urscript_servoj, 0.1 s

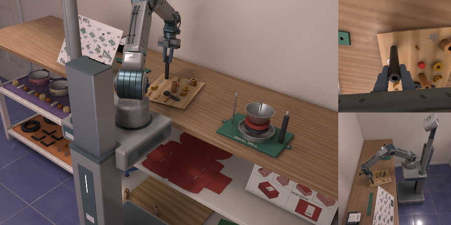R joints -32 45 -17 81 14 66 -1, 580 212 121, -17 -4 -98, 22 -98 0, 21. Torso joints 591. Base. Camera -876 -844 929, 69 49 -53, 60 -80 4
servoj([-0.5650, 0.7839, -0.3001, 1.4123, 0.2465, 1.1572, -0.0126])
rq_move(205)
set_torso([0.591])
set_base([0.000, 0.000, 0.0000])

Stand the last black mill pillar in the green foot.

servoj([-0.5660, 0.7765, -0.3014, 1.4089, 0.2439, 1.1678, -0.0105])
rq_move(255)
set_base([0.000, 0.000, -0.0004])
